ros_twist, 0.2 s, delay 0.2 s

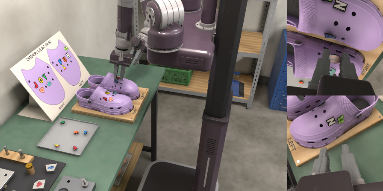R 328 -184 141, 28 65 -70, 94 -34 6, 24. L 335 -21 143, 15 10 -98, -98 -14 -16, 20. Base. Camera -174 1099 903, 26 -77 -58, -95 -31 -1

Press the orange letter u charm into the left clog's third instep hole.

right_twist: {linear: {x: 0.002, y: 0.002, z: 0.000}, angular: {x: 0.00, y: 0.00, z: 0.00}}
right_gripper: {position: 0.024}
left_twist: {linear: {x: -0.006, y: -0.083, z: -0.016}, angular: {x: -0.10, y: -0.14, z: -0.16}}
left_gripper: {position: 0.000}
cmd_vel: {linear: {x: 0.000, y: 0.000}, angular: {z: 0.00}}
